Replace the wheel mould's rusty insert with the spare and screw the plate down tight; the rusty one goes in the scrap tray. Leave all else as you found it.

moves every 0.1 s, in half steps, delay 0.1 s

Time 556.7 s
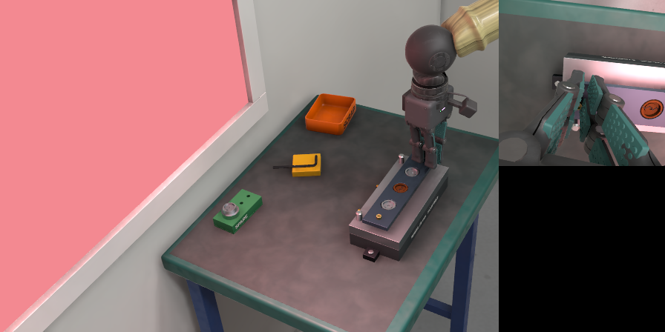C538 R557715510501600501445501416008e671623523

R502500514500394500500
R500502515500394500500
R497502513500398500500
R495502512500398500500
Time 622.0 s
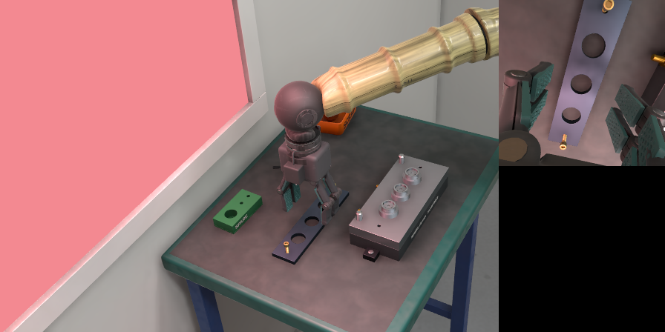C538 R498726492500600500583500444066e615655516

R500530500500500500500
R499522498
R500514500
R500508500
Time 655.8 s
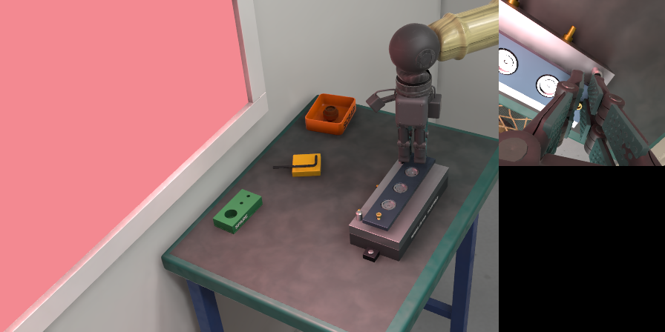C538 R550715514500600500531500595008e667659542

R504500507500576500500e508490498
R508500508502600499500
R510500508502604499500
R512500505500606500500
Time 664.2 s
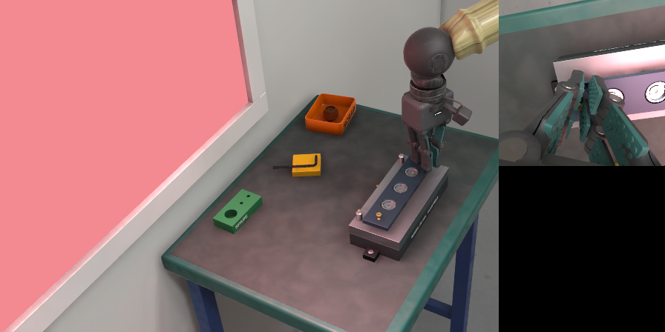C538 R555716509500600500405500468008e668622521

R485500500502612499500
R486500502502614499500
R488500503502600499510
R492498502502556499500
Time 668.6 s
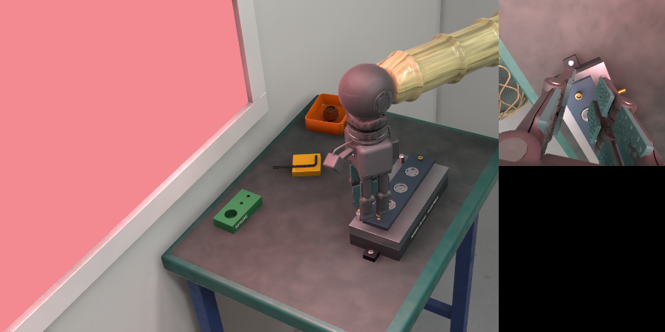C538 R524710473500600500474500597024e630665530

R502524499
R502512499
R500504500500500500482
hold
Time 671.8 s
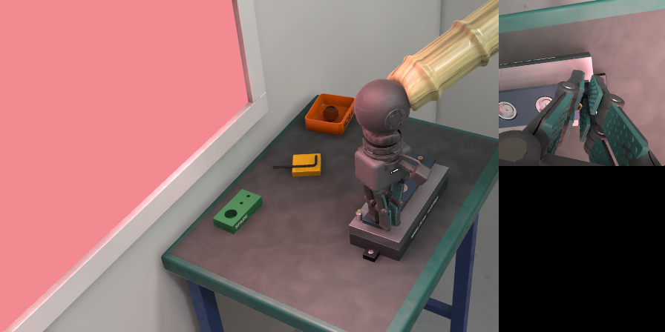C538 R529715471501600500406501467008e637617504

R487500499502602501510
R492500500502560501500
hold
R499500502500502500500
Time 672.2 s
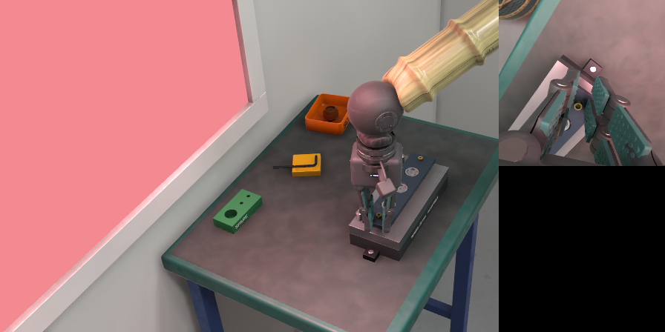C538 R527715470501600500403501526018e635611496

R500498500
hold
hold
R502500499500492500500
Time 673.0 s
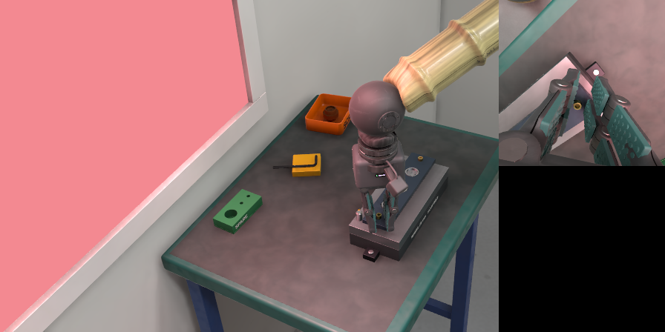C538 R529715471501600500402501480018e637618505

R512500505500390500500
R509502510500392500500
R507502511499392498500
R505502511499394498500
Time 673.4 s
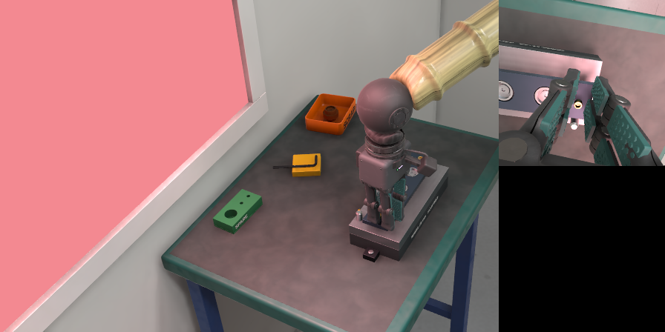C538 R531715473500600501450501413018e640629516

R503500512500396500500
R501500512500396500500
R497500513500398500500
R493502512499398498500
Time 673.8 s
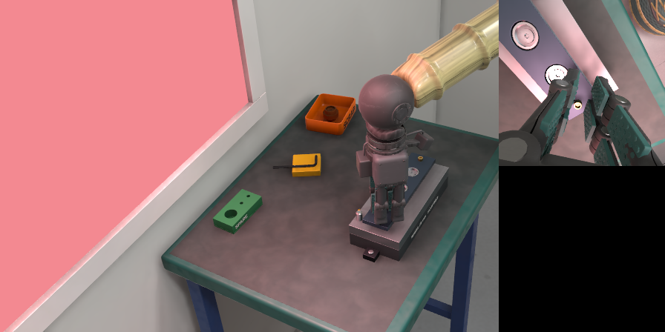C538 R532715475500600501528501404018e641639524

R492500510499398498500
R489500507500398500500
R489500507500398500500
R489500505500398500500
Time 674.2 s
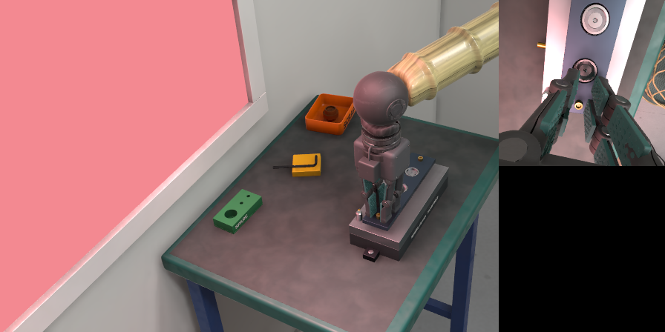C538 R530715478500600500587500451018e639648528

R488500501500398500500
R487500499500398500500
R486500495500398500500
R488502493500398500500
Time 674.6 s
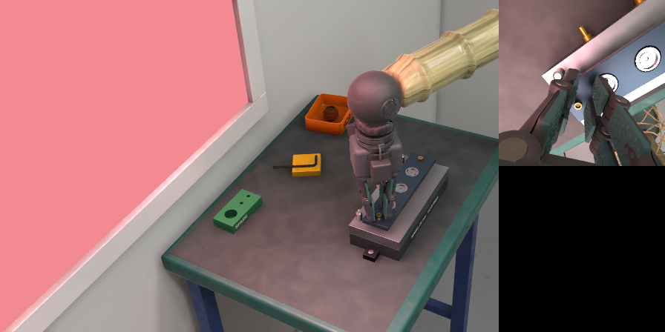C538 R527715478500600500596500527018e636656529

R490500492500398500500
R491500490500398500500
R492500488500396500500e482532503
R494502487500396500500e485532504
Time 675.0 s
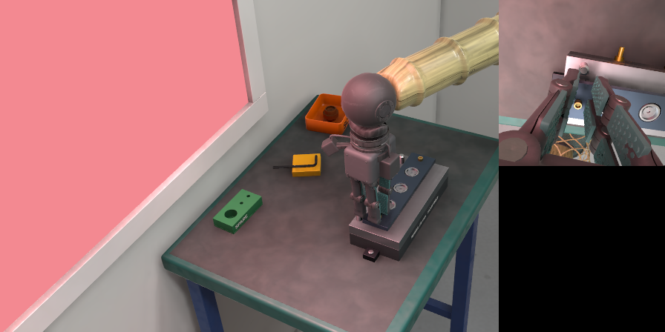C538 R525715476500600500549500587018e632662530

R496500487500396500500e488528503
R499500488500410500482
R500500494500452500500
hold
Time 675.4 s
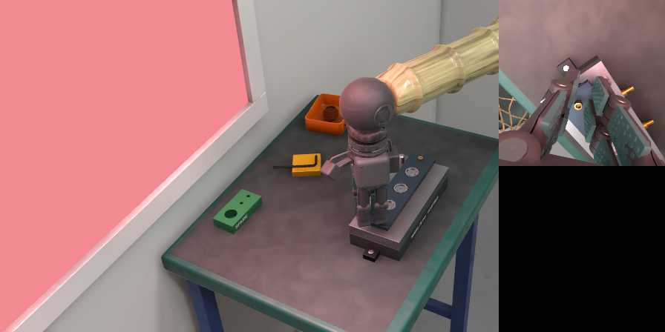C538 R524715474500600500482500598010e630667531

hold
R501498502502518499500
R502498508502560499500
R503498512500594500500
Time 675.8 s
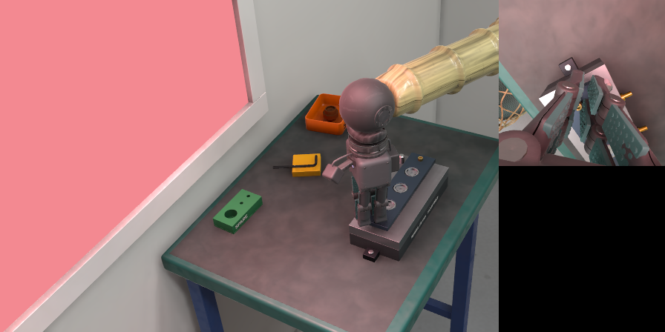C538 R524715474500600501492499600008e631665530

R505498511500602500500
R507498511500604500500
R509498510502604499500
R510500508501602498500e512476497
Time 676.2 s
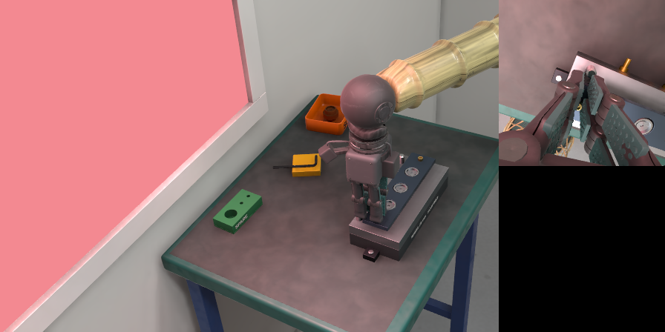C538 R525715477499600500564500577008e634659530

R512500505499602498500
R513500503500602500500
R513498501500602500500
R514498498500602500500
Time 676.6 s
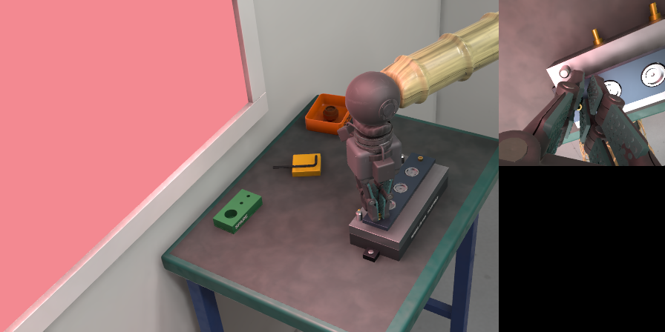C538 R528715478500600500600500509008e637653529

R513498494500602500500
R511498493499602498500
R510498491499602498500
R508498490500602500500
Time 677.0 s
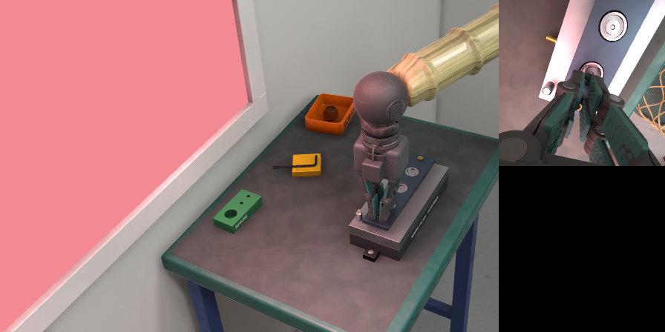C538 R530715477500600500577500436008e640644526

R505498488500602500500
R503498487500602500500
R500498485500602500500e499460475
R498498486500604500500e496460472
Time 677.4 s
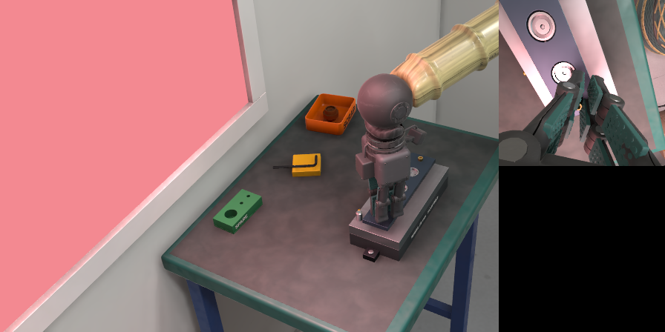C538 R532715475501600500510500401008e640635521

R494498487501606502500
R492498488501608502500
R490498488500608500500
R487498491500610500500
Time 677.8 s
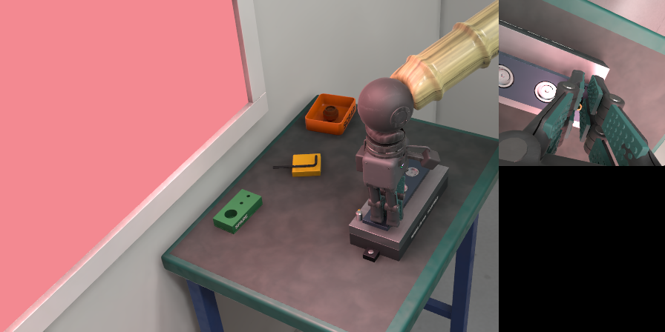C538 R531715472501600500435500424008e639625512

R486498494502612499500
R484498496502612501500
R485498500502610501510
R490498501502582501500
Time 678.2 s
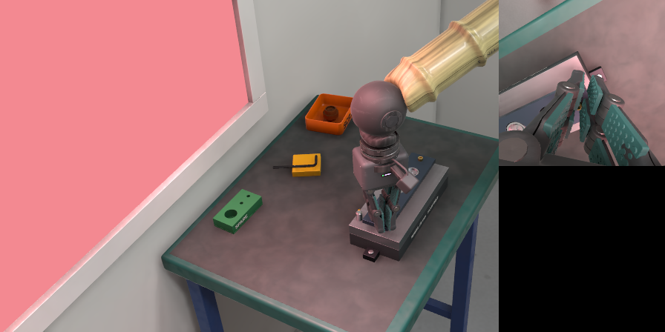C538 R528716470501600500400501499008e635614500

R494498502502536499500
R499500502500508500500
hold
R501500498
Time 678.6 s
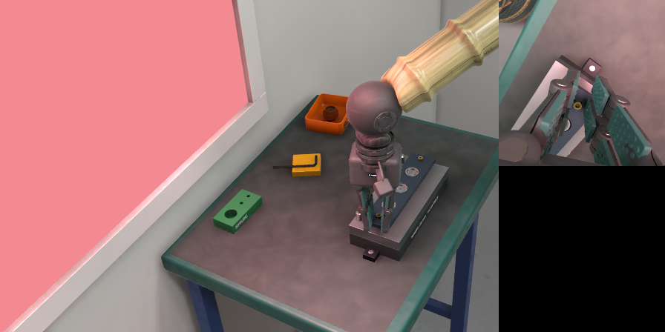C538 R527716471501600500404501526018e635612497

hold
hold
R500500500500492500500
R506500498500452500500
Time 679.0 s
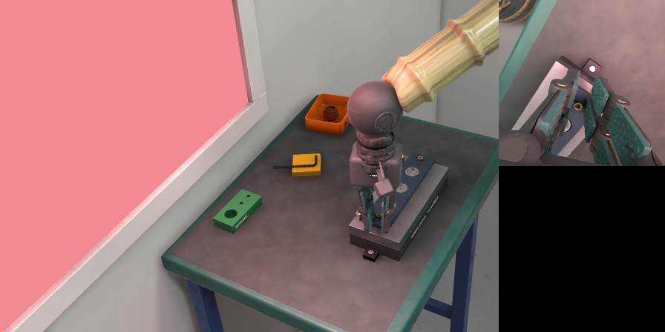C538 R527716470501600500403501525018e635612498

R512500499500410500500
R516500504500394500500
R514500505500390500500
R510500506500390500500
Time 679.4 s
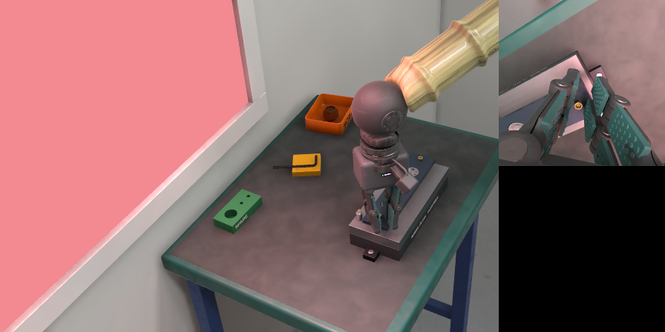C538 R530715471501600500408501460018e638621509

R509500510500390500500
R508500512500390500500
R505502511500394500500
R503502512499396498500
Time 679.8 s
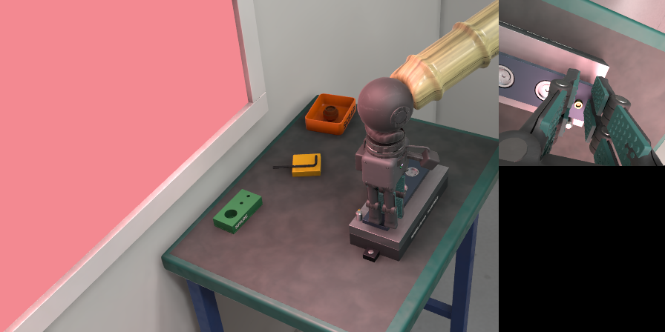C538 R531715473500600501468501405018e640633519

R501500512499396498500
R497500511500396500500
R494500510500398500500
R492500510500400500500
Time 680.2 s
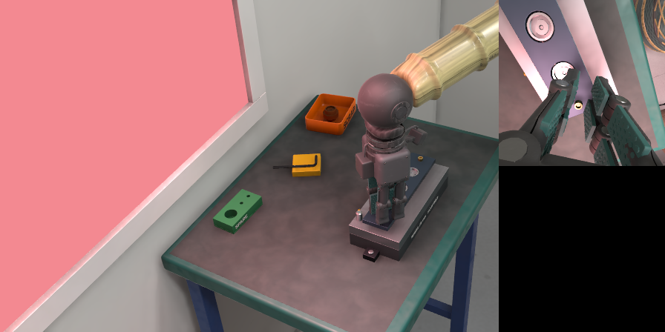C538 R531715476500600501546500411018e640642525

R490500509500400500500
R489502507500398500500
R489502505500400500500
R488500501500400500500
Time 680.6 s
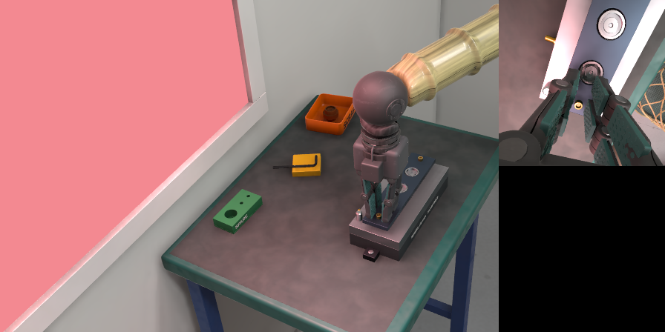C538 R529715478500600500595500468018e638651529

R487500499500400500500
R486500495500400500500
R488500495502398499500
R490500492502396499500e480534503
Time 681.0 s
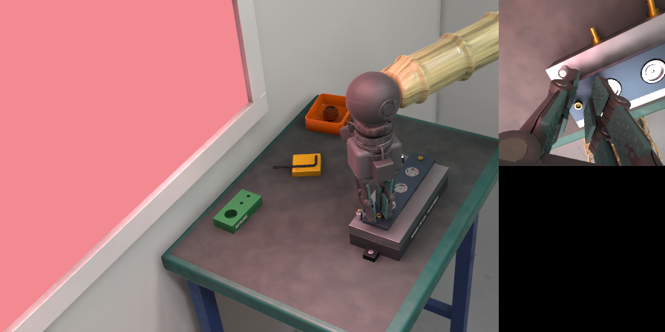C538 R526715478500600500590500543018e635657530

R491500490500394500500
R490500488500394500500
R494500487500394500500
R498500484500396500482
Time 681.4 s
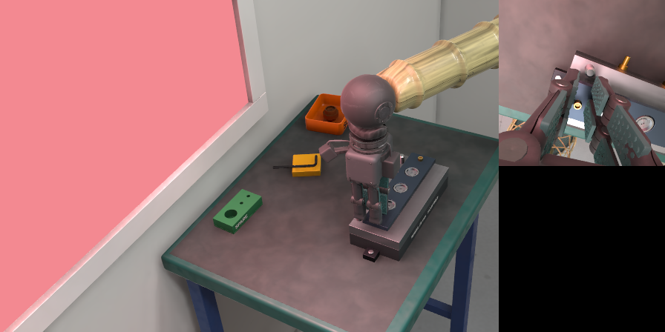C538 R524715476500600500531500595018e631664531

R499500490500428500500
R499500496500470500500
hold
R500500500500502500500
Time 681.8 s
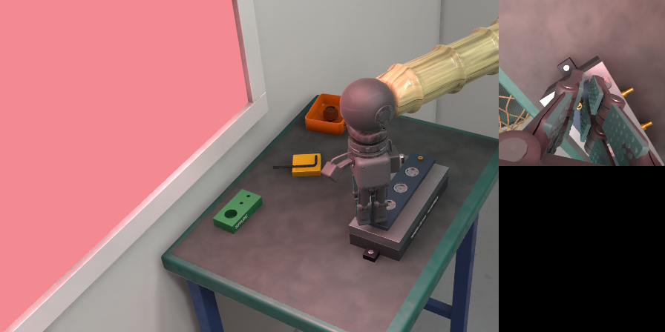C538 R524715474500600500489500599009e631666531

R499500504500534500500
R501500510500576500500e506486498
R503500512500598500500e510482499
R505500511500604500500e512476499
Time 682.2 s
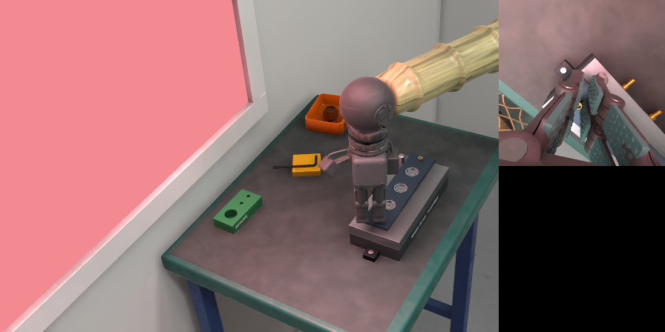C538 R524715475500600500526500596008e632663531

R507500511502604499500e513470496
R508500508502606499500e513472496
R510500508500604500500e515470496
R512500505500602500500e515470496
